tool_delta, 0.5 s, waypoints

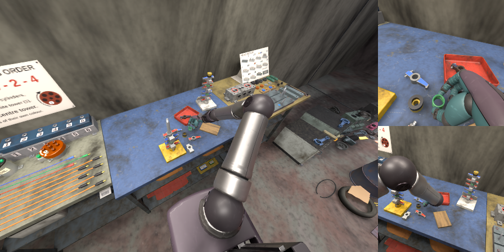R 11 738 636, -43 87 -25, -50 0 87, 11, tips 15 29 124, 16 65 125, 6 44 70, -10 40 62, -21 39 56. Base. Head -19 48. Camera 1638, 0 75 66, 100 0 0

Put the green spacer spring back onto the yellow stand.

R585488396501500498489t502517495i502484495m500500495r500501495l500501497 E500500
